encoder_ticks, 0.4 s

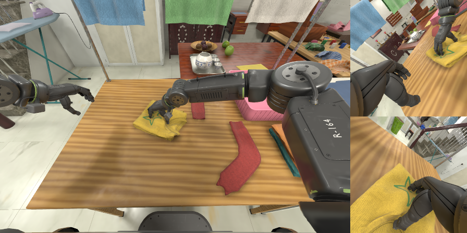R joints 99 16 -113 92 89 -33 15, 516 76 799, 0 0 -100, 45 89 0, 80, tips 13 -7 103, 18 82 106, 3 89 106, -10 90 102, -23 88 86. L joints 123 91 -112 123 88 -52 9, 464 326 931, 16 -8 -98, -90 41 -18, 50, tips 13 -8 104, 17 -71 105, 3 -70 105, -11 -71 102, -23 -73 92. Torso joints 578. Base. Head 0 48. Camera 132 1 1246, 67 0 -75, 0 -100 0
3171,2233,767,3089,3058,1669,2219,80,13,-7,103,18,82,106,3,89,106,-10,90,102,-23,88,86,3443,3085,774,3444,3055,1451,2155,50,13,-8,104,17,-71,105,3,-70,105,-11,-71,102,-23,-73,92,578,0,0,2048,2048,2595

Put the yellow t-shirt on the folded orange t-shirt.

3213,2206,725,3149,2843,1633,2614,79,15,-7,104,17,82,106,3,90,105,-10,90,102,-23,88,86,3442,3084,774,3444,3054,1452,2155,50,13,-8,104,17,-71,105,3,-70,105,-11,-71,102,-23,-72,91,578,0,0,2048,2048,2595
